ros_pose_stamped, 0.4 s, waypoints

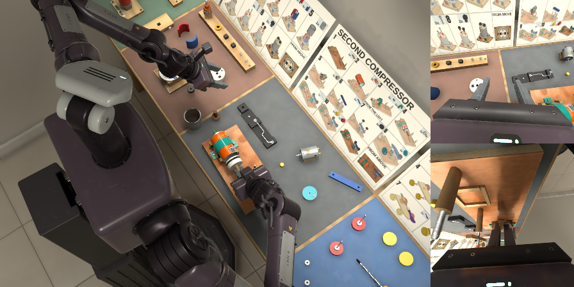R 338 2 60, -1 71 -70, -100 -1 0, 7. L 431 276 145, 63 -11 -77, -18 -98 0, 55. Base. Camera 99 -461 1516, 14 37 -92, 87 -49 -7
right_pose: {position: {x: 0.3384, y: 0.0018, z: 0.0604}, orientation: {x: -0.657, y: 0.648, z: 0.272, w: 0.271}}
right_gripper: {position: 0.0070}
left_pose: {position: {x: 0.4305, y: 0.2762, z: 0.1452}, orientation: {x: 0.937, y: -0.084, z: 0.339, w: 0.030}}
left_gripper: {position: 0.0549}
base: {forward: 0.0000, left: 0.0000, turn_left: 0.000}

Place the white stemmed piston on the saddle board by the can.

right_pose: {position: {x: 0.3380, y: 0.0013, z: 0.0579}, orientation: {x: -0.654, y: 0.651, z: 0.270, w: 0.273}}
right_gripper: {position: 0.0000}
left_pose: {position: {x: 0.4307, y: 0.2762, z: 0.1451}, orientation: {x: 0.937, y: -0.084, z: 0.339, w: 0.030}}
base: {forward: 0.0000, left: -0.0001, turn_left: 0.000}
